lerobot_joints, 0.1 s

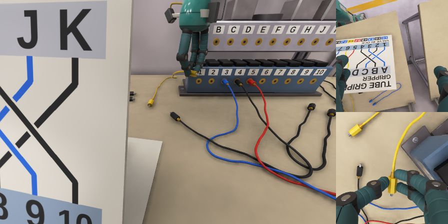R joints 114 35 -109 77 117 -67 93, 526 -60 107, 2 -1 -100, 79 -62 2, 7, tips 0 -12 144, 12 11 146, -12 13 146. L joints 79 116 -37 108 122 -115 -82, 266 449 370, -1 1 -100, 30 95 1, 126, tips 0 75 145, 12 -74 147, -12 -74 147. Torso joints 481. Base. Head 0 36. Camera 196 0 203, 81 0 -58, 0 -100 0
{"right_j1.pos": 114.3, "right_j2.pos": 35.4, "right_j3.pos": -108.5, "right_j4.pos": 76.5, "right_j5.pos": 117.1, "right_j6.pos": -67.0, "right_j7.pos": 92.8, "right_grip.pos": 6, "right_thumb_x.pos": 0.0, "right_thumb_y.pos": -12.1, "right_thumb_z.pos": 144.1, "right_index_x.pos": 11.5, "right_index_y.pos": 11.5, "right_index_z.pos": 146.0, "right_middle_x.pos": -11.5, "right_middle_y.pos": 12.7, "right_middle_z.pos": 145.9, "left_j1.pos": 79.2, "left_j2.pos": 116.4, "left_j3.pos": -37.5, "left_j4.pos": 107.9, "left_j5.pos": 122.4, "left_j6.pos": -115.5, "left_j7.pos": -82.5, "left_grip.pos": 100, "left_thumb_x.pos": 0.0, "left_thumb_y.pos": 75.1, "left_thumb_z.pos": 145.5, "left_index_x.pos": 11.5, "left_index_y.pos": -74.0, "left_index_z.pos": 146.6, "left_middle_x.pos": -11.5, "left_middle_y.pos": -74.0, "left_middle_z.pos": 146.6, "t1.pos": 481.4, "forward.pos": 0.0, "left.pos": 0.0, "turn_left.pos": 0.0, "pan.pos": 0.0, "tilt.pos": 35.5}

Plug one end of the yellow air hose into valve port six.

{"right_j1.pos": 112.6, "right_j2.pos": 41.3, "right_j3.pos": -106.2, "right_j4.pos": 81.4, "right_j5.pos": 113.2, "right_j6.pos": -68.0, "right_j7.pos": 74.1, "right_grip.pos": 0, "right_thumb_x.pos": 0.0, "right_thumb_y.pos": 3.9, "right_thumb_z.pos": 136.1, "right_index_x.pos": 11.5, "right_index_y.pos": -2.6, "right_index_z.pos": 140.0, "right_middle_x.pos": -11.5, "right_middle_y.pos": -1.3, "right_middle_z.pos": 139.9, "left_j1.pos": 79.2, "left_j2.pos": 116.3, "left_j3.pos": -37.5, "left_j4.pos": 107.9, "left_j5.pos": 122.4, "left_j6.pos": -115.5, "left_j7.pos": -82.4, "left_grip.pos": 100, "left_thumb_x.pos": 0.0, "left_thumb_y.pos": 75.1, "left_thumb_z.pos": 145.4, "left_index_x.pos": 11.5, "left_index_y.pos": -74.0, "left_index_z.pos": 146.6, "left_middle_x.pos": -11.5, "left_middle_y.pos": -74.0, "left_middle_z.pos": 146.5, "t1.pos": 481.3, "forward.pos": 0.0, "left.pos": 0.0, "turn_left.pos": 0.0, "pan.pos": 0.0, "tilt.pos": 35.5}
